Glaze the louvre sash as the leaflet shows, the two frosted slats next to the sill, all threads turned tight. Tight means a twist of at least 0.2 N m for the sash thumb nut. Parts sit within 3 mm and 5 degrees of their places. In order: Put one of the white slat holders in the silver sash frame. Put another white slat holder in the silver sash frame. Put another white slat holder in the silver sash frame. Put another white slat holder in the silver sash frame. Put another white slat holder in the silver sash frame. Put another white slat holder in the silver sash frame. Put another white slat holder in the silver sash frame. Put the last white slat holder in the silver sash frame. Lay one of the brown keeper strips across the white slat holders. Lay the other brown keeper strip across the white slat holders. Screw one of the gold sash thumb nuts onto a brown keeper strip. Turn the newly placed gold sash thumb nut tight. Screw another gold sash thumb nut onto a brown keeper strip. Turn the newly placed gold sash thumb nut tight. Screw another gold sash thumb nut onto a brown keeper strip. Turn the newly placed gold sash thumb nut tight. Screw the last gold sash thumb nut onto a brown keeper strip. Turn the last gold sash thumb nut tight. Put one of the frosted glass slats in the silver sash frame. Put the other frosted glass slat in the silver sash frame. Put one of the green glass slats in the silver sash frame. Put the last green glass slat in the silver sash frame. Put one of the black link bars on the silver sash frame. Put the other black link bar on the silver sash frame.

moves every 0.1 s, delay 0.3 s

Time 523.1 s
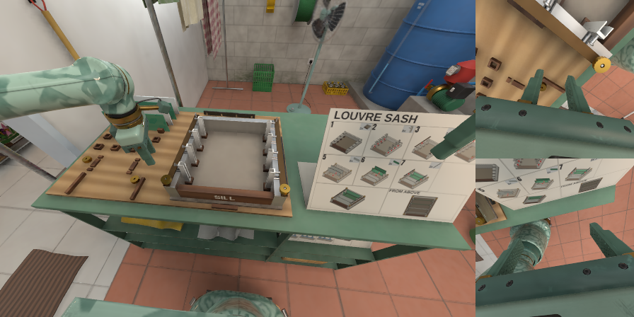C550 R597548288500600499599500490110e635515231 L432591324499600499546500411037e379529276 E505550

L457510510500454501500
L457510510500455500500
L458509510501455500500
L457509510501454501500
L457509510500455501500
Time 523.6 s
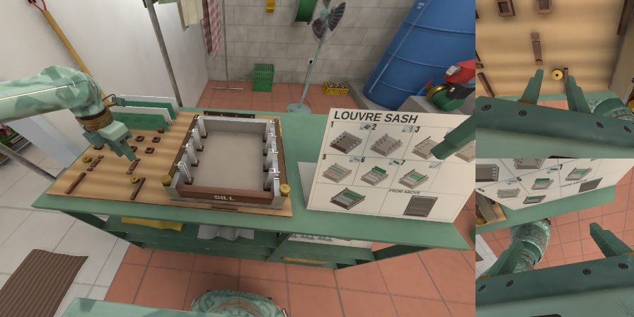C550 R597548288500600499599500490110e635515231 L408596329500600498598500479037e373532268 E505550

L457510510500455500500
L458510510501455501500
L458509510501455501500e501500501
L458509510501455501500e503499505
L458509511501455501500e505502508
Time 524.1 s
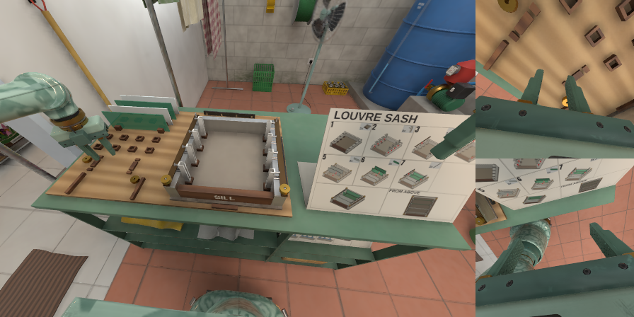C550 R597548288500600499599500490110e635515231 L387601334500600498584501554037e372534266 E505550

L460509510501457500500e506504512
L465508509501462500500e508503514
L474505507501472501500
L485503504501483501500
L494501502500492501500
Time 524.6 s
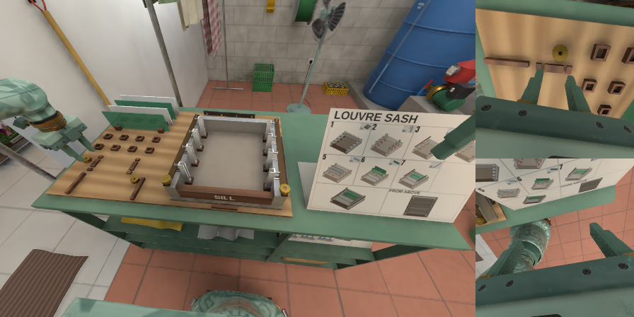C550 R597547288500600499599500490110e635515231 L364607339501600499515501599037e374534269 E505550

L498500501
hold
hold
L500503500
L500508500
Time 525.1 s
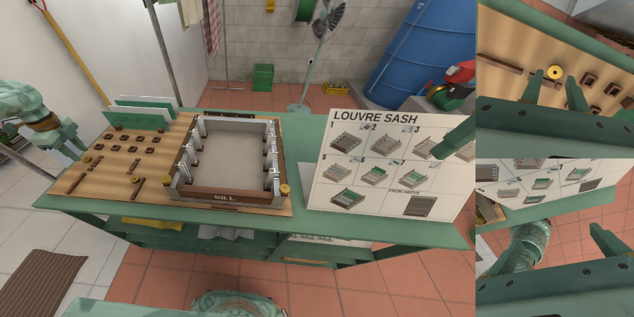C550 R597548288500600499599500490110e635515231 L358608341499600499492501600037e376536274 E505550

L501512500
L501514500501500499500
L500513500
L500510500
L500505500
hold
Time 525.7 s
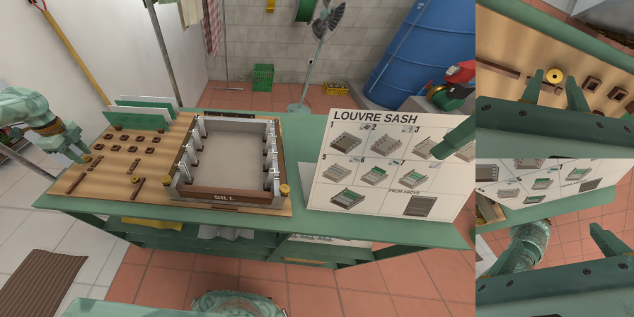C550 R597548288500600499599500490110e635515231 L358613341500600500492500600037e377538274 E505550

hold
L500499499500500500463
hold
L500499500
hold
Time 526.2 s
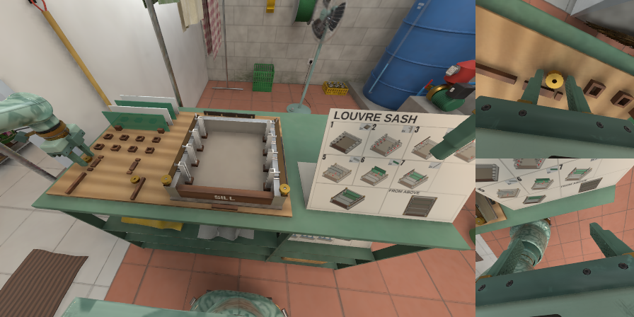C550 R597548288500600499599500490110e635515231 L358616341500600500493500600037e377539275 E505550

L500498500
L500494499
L500487499
L500476499
L500467500
L500460499
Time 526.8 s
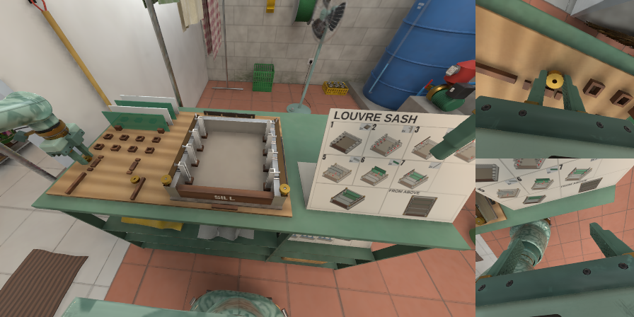C550 R597548288500600499599500490110e635515231 L358615341500600500493500600026e377538274 E505550

L500457499
L500466499
L500479499
L500490500
hold
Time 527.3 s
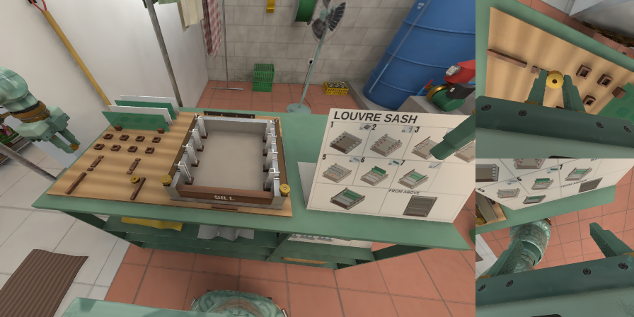C550 R597548288500600499599500490110e635515231 L358597341500600500492500600026e375533271 E505550

hold
hold
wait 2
L501500499
hold
hold
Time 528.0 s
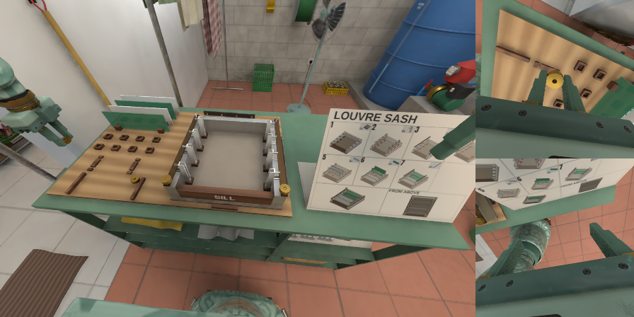C550 R597548288500600499599500490110e635515231 L358592341500600500492500600026e375531271 E505550

hold
B500498500
B502490500
B504479500
B505469501
B506460501
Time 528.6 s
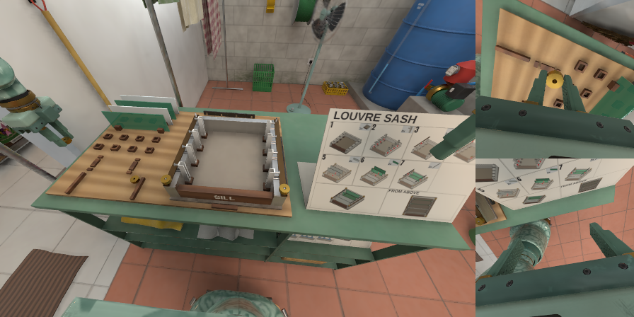C550 R597548288500600499599500490110e635515231 L359592341500600500492500600026e375531271 E505550

B507452501
B509445501
B510439501
L501499500 B510436500
B510434501
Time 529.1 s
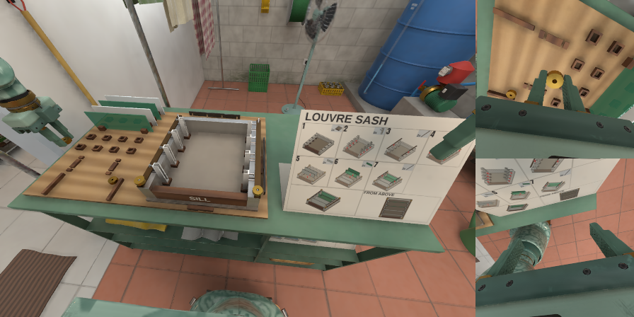C550 R597548288500600499599500490110e633515231 L359592341500600500492500600026e372531271 E505550

B511436501
B510438501
B509441501
B509447501
B508455500
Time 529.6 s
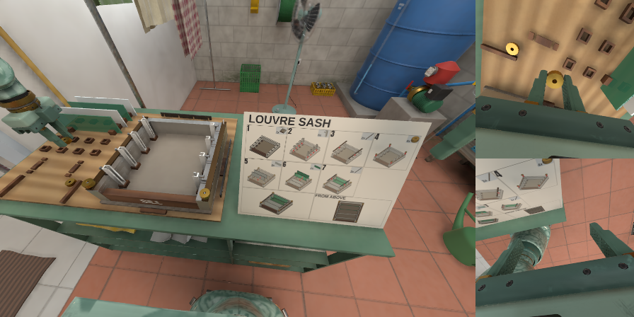C550 R597548288500600500599500490110e632515231 L358592341500600500492500600026e371531271 E505550

B506464500
B504473500
B502484500
hold
hold
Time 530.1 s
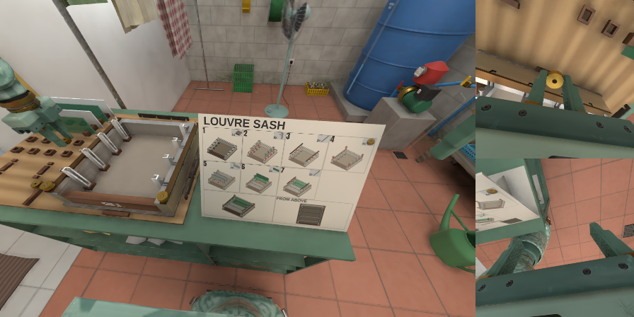C550 R597548288500600499599500490110e633515231 L358592341500600500492500600026e373531271 E505550

hold
hold
L509495502
L519491505
L534485510
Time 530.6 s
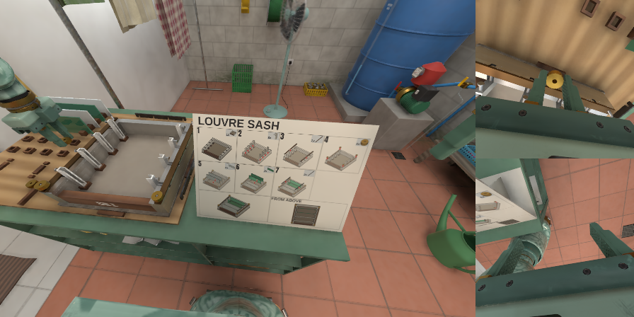C550 R597548288500600499599500490110e635515231 L358592341500600500492500600026e375531271 E505550

L548482515
L557487518499501500500
L560494519
L561499519
L561500518e523492523
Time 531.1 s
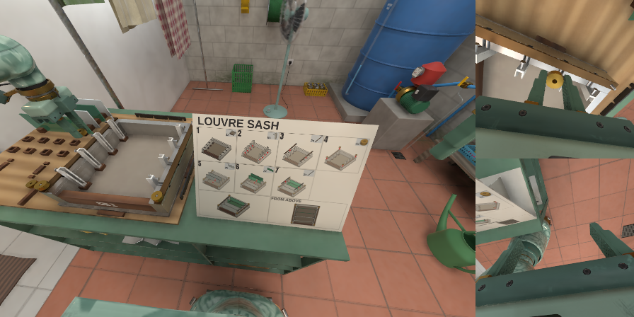C550 R597548288500600499599500490110e635515231 L375586347500600500492500600026e377528274 E505550

L561500518
L560499519500501500500
L560500519
L560500518
L561500518
